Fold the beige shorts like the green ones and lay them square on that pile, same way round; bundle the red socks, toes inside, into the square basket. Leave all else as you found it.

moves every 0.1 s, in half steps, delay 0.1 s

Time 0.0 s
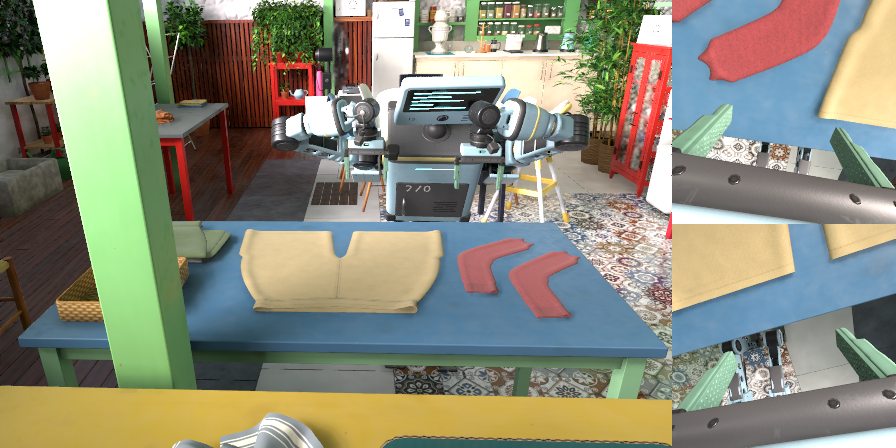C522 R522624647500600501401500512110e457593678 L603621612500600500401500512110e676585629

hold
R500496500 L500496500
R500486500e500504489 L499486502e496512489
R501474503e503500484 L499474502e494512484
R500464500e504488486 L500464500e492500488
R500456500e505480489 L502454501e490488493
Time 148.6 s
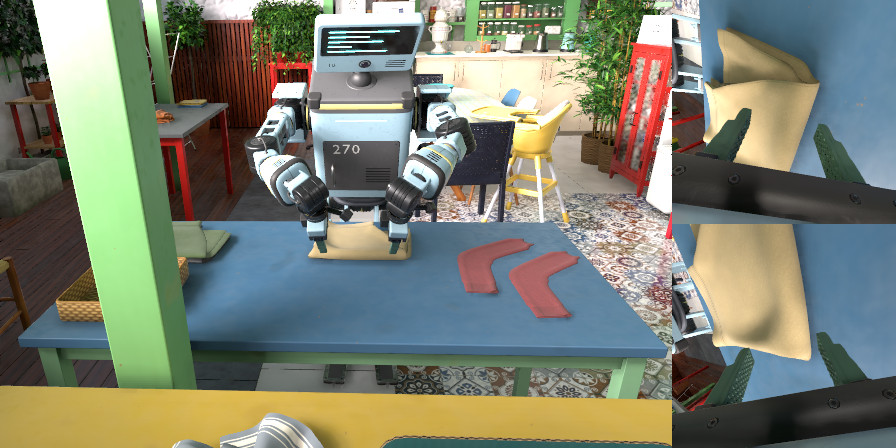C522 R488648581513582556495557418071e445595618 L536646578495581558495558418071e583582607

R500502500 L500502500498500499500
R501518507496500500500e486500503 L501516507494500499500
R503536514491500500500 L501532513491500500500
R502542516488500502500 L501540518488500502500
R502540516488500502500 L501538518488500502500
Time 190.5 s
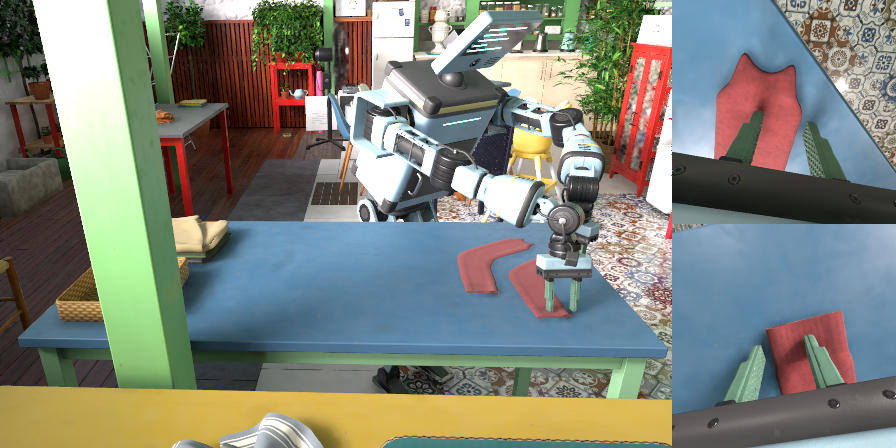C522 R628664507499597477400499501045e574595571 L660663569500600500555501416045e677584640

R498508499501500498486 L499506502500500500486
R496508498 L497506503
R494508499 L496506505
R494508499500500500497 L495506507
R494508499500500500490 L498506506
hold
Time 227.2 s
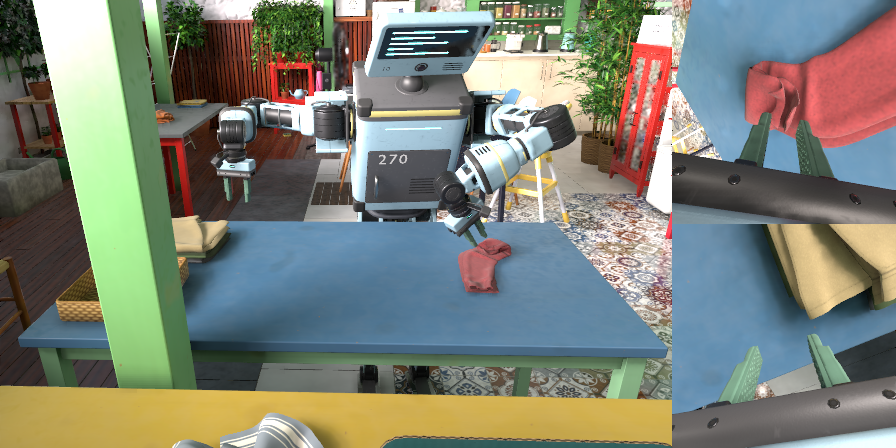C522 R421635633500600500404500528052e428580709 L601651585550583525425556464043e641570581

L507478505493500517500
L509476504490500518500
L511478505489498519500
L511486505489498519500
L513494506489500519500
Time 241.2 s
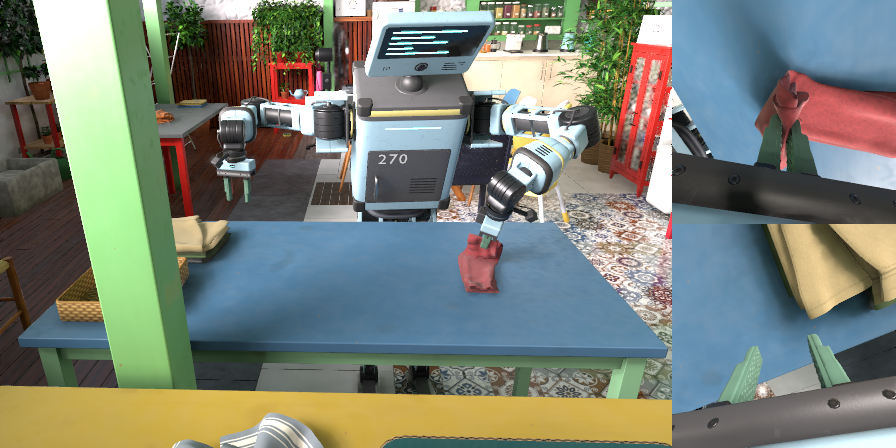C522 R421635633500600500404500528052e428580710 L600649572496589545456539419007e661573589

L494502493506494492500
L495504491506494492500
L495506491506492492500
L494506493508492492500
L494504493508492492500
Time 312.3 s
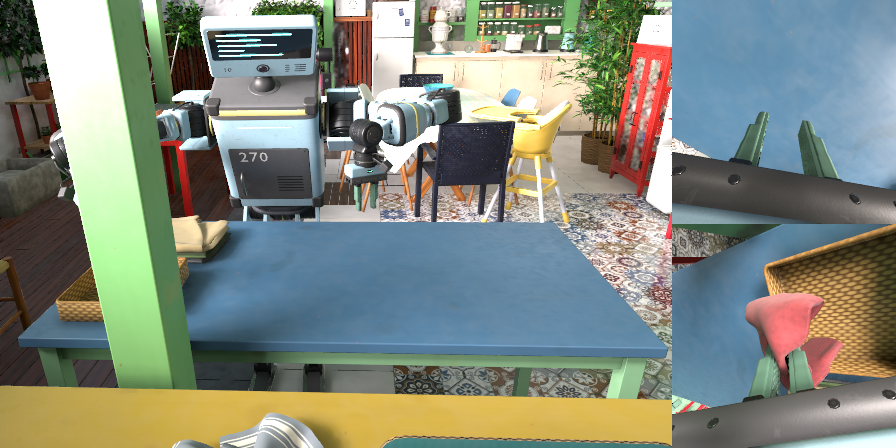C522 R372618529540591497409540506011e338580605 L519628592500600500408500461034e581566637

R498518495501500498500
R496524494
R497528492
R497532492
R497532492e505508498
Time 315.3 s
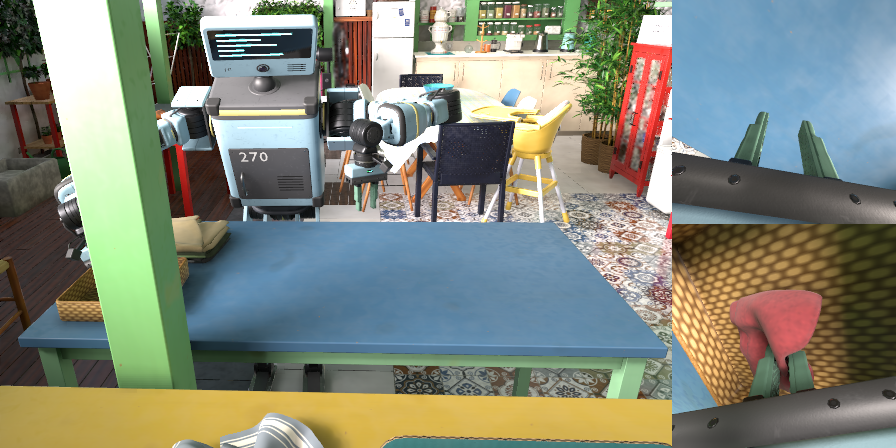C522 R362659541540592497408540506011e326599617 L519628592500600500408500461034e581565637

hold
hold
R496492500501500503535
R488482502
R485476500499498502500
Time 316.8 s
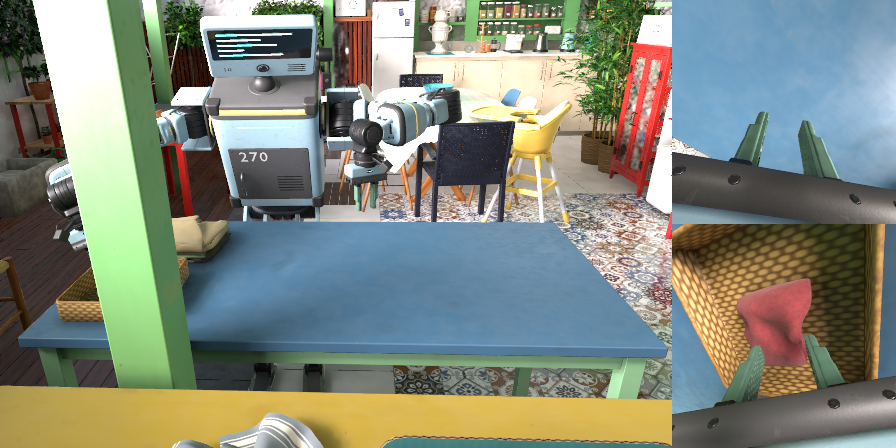C522 R356648542537593498407537506046e323594618 L519628592500600500408500461034e581565637

hold
hold
R498502499
hold
R500500500
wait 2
R499488497501500503500
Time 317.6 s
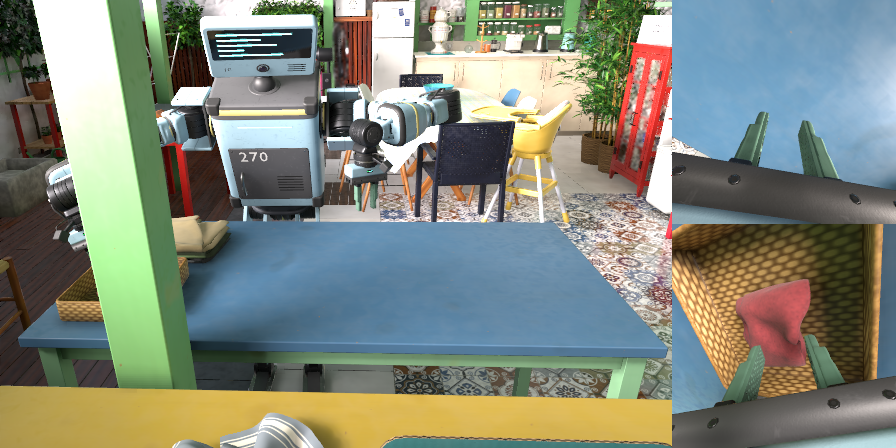C522 R356648542537593498407537506046e323594618 L519628592500600500408500461034e581565637

R500474496500500504500
R501460494500500509500
R501452492501502513500
R505448489501502513500e512464483
R507450488503500514500
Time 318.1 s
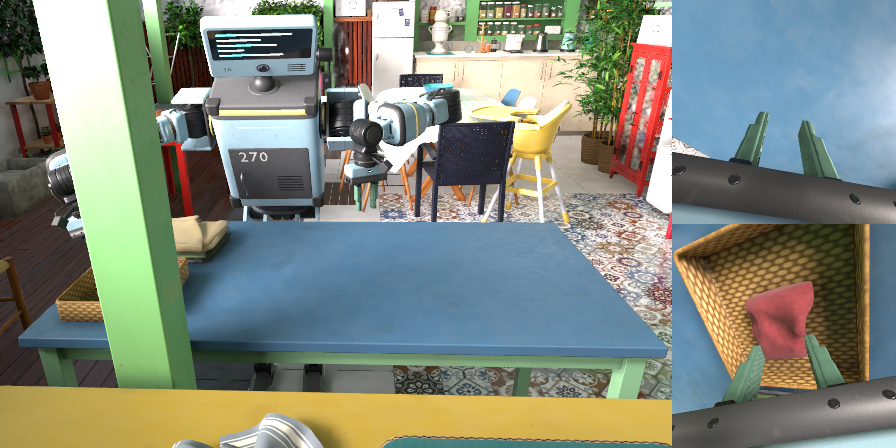C522 R356638540528596498404528507046e325587616 L519628592500600500408500461034e581565637

R513452486502500516500
R520458485502500516500
R525458483502500516500
R530462480502500516500
R529470484501500513500
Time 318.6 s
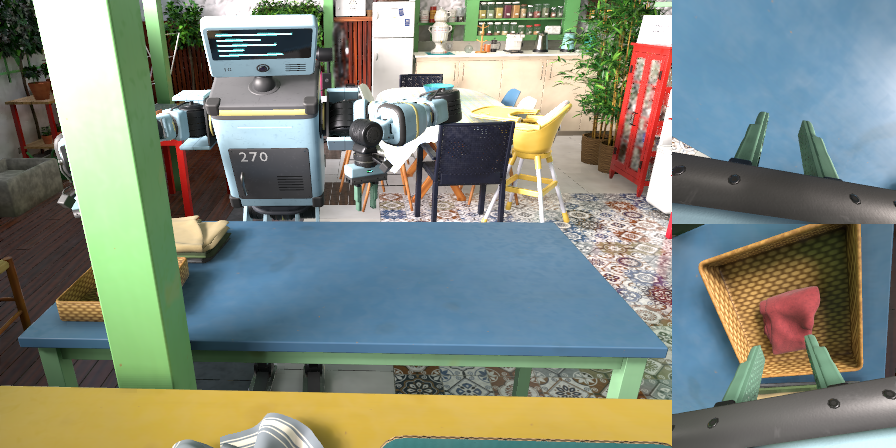C522 R361627536515599500401515507046e331581610 L519628592500600500408500461034e581565637

R522480490500500511500
R511490494
hold
R498500499
hold
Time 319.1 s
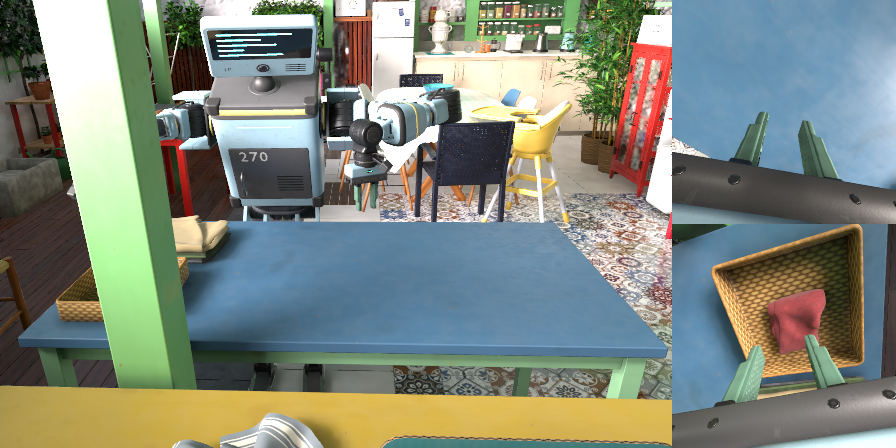C522 R365623533509600500401509507046e337578606 L519628592500600500408500461034e581565637

R500498504
R500496520499500502500
R502492536500500504500
R504488552500500504500
R504484561499498506500e458490532
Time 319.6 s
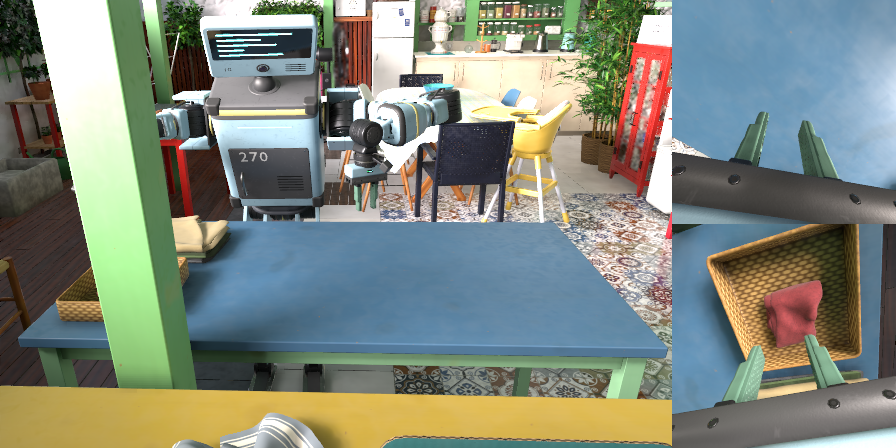C522 R365621540506600499400506507046e331578610 L519628591500600500408500461034e581565637

R503482564501498507500e459486534
R503482564501500507500
R504486556502500505500
R502488545501500503500
R502494525501500503500
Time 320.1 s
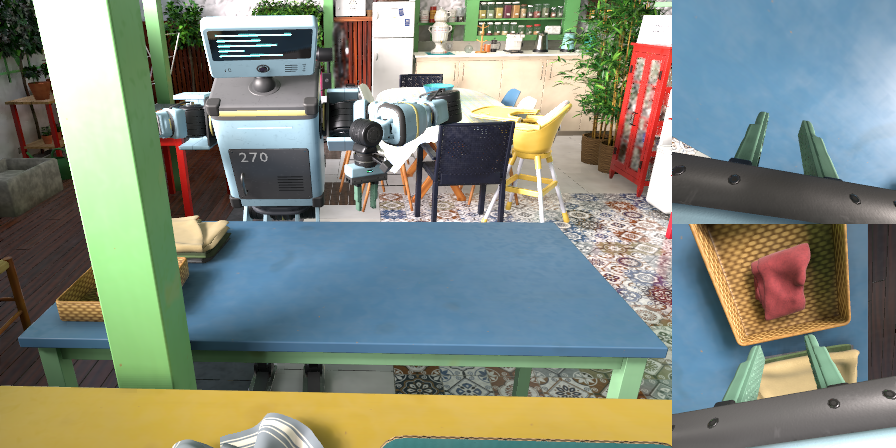C522 R366617555501600499400501506046e323576617 L519628592500600500408500461034e581566637

hold
hold
hold
R503486503501500498540 L500492500500500500540
R507470509501500498540 L500484500500500500540
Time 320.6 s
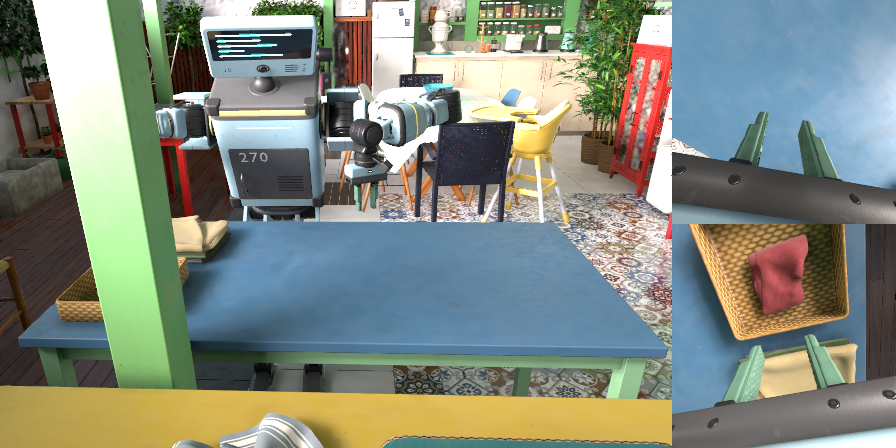C522 R366617557500600500400500506046e322575618 L519628592500600501408500461035e581566637

R510458511500500500540 L500478500500500500540
R512456512502500501540 L500474500500500500540
R510452513502500501533 L500472500500500500540
R510452513e504474500 L500474500
R510458511e504468502 L500478500
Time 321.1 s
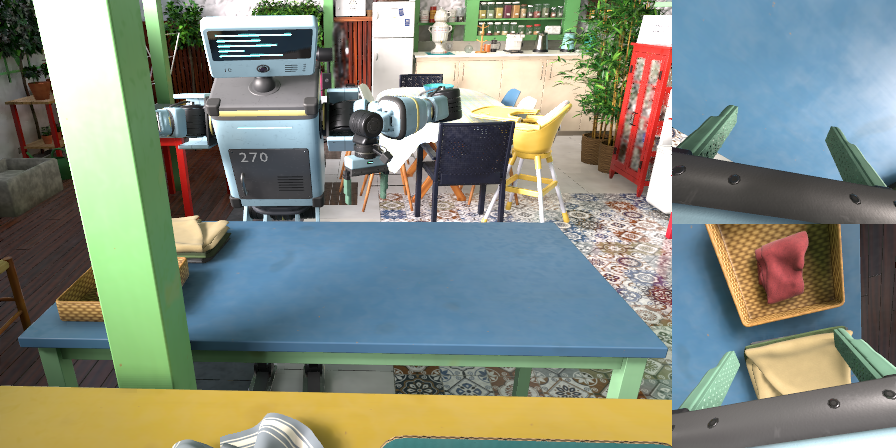C522 R369605560500600500400500507110e323571618 L519621592500600500408500461106e581564637

R508468508e503468503 L500482500
R505482504e498482504 L500490500
Re500492500
hold
hold
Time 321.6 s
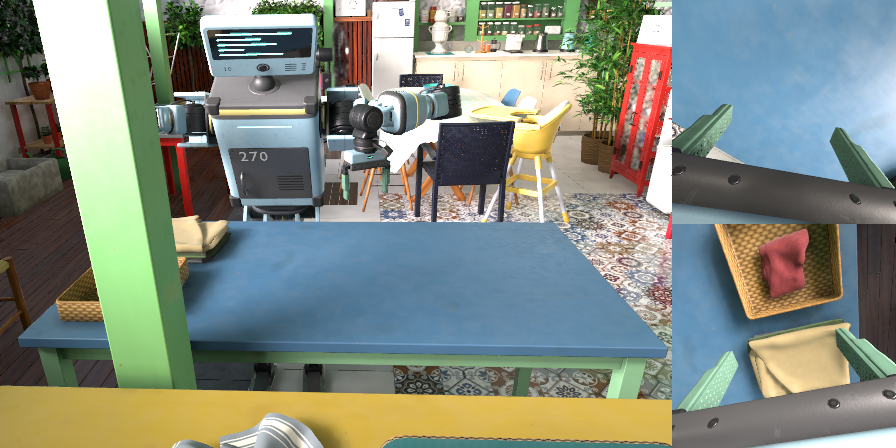C522 R370599562500600501400500506110e324565618 L519618592500600500408500461110e581562637

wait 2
B497500500
B489500500
B477501500
B465501500
B455501501
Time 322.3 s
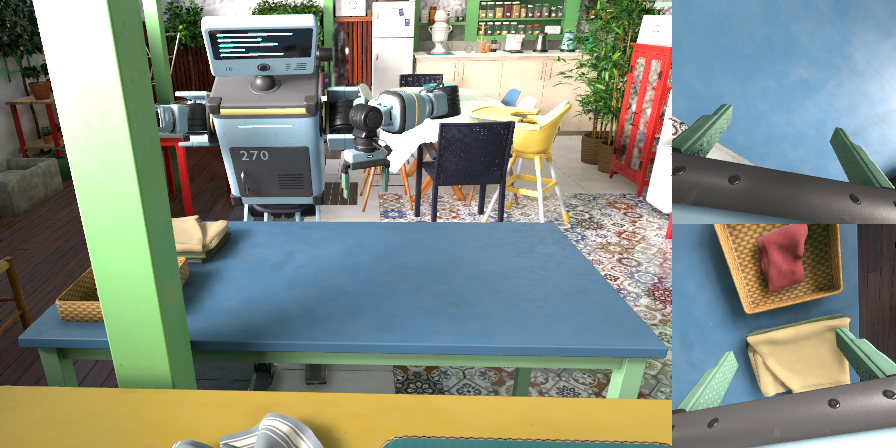C522 R371600567500600501400500507110e324565623 L519618597500600501408500461110e581562642

B447502501
B441502501
B437502500
L501498503 B436502500
R499500502 B437502501
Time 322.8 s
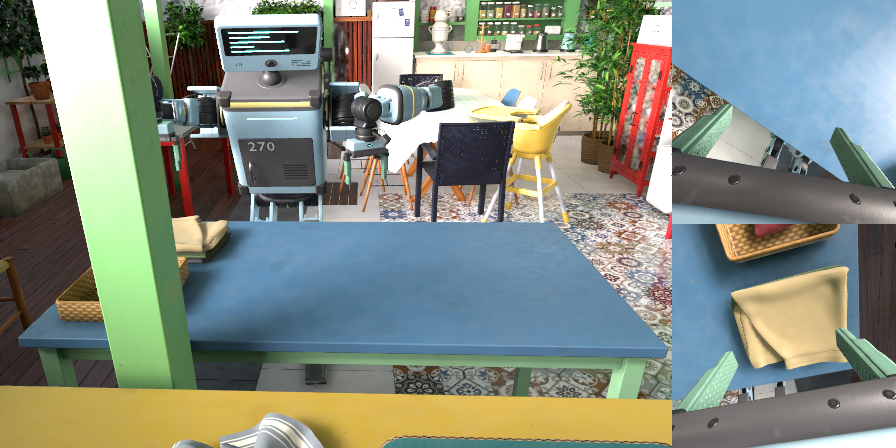C522 R373599603500600501400500506110e326565659 L521618633500600500408500461110e583562679

B440502501
B446502501
B454502500
B465501500
B475501500
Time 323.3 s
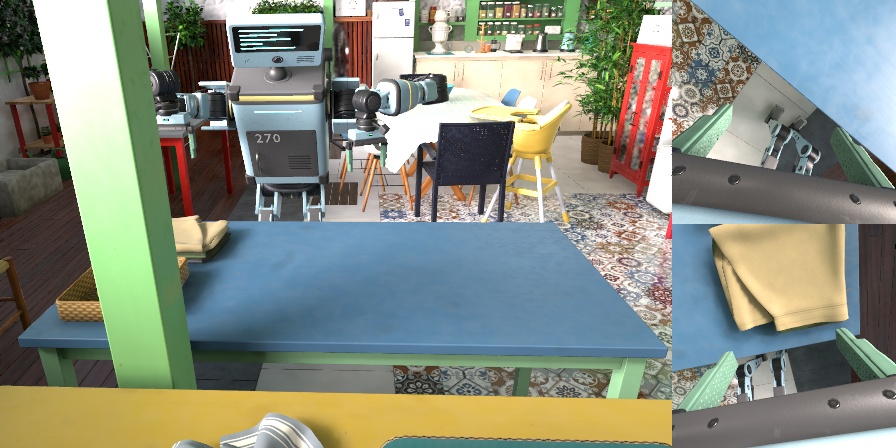C522 R375599629500600500400500506110e328565683 L524618660500600500408500461110e585562703

B487501500
hold
hold
hold
hold
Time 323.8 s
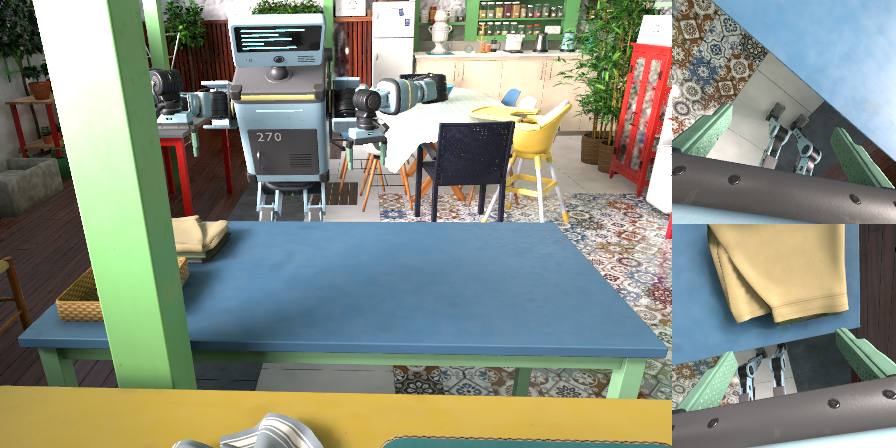C522 R376599633500600501400500506110e329565690 L524618663500600500408500461110e586562710

hold
hold
hold
hold
hold
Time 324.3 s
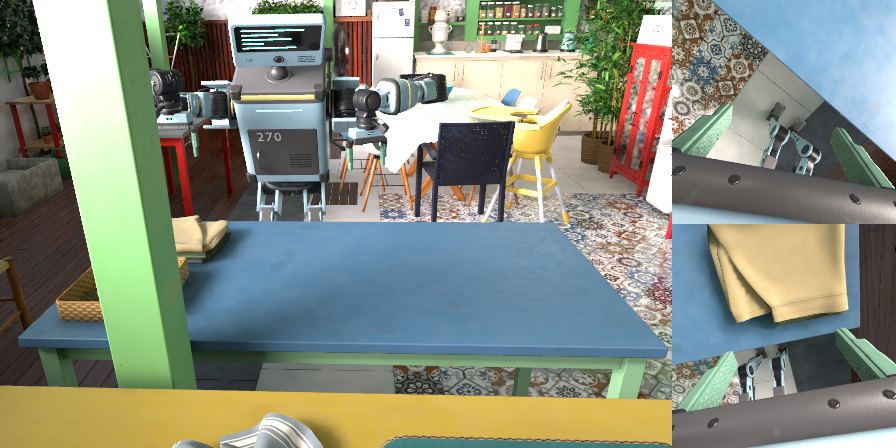C522 R376599633500600501400500506110e329565690 L524618664500600500408500461110e586562710

hold
hold
hold
hold
hold
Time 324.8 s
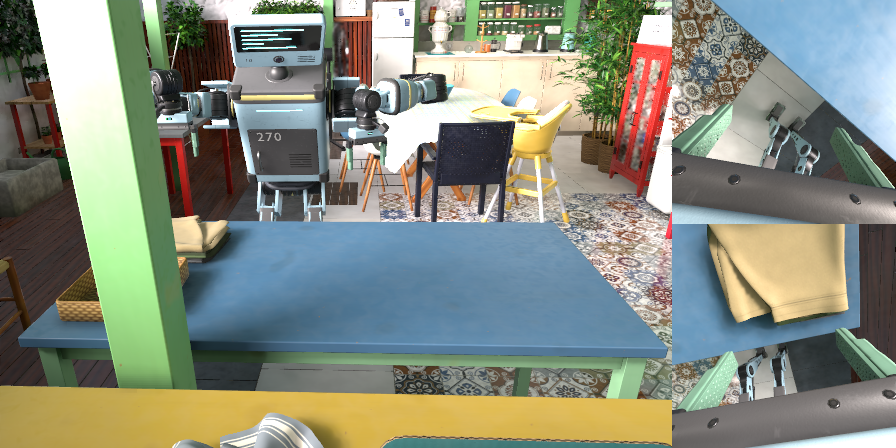C522 R376599633500600501400500506110e329565690 L524618664500600500408500461110e586562710

hold
hold
hold
hold
hold
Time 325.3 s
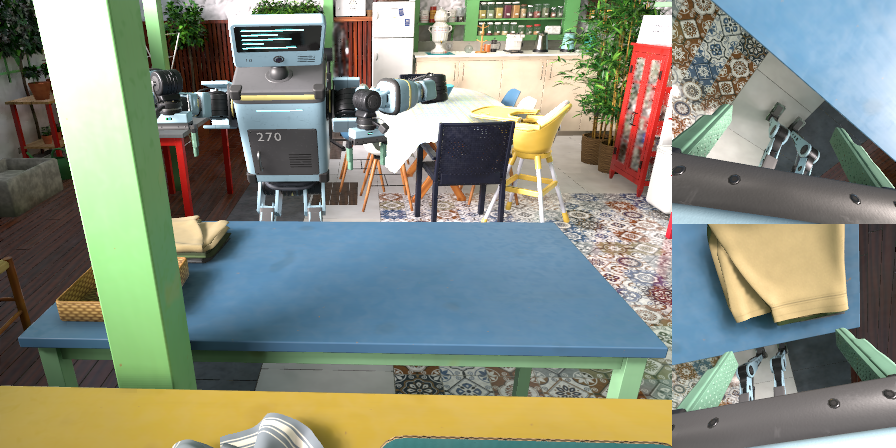C522 R376599633500600501400500506110e329565690 L524618664500600500408500461110e586562710

done
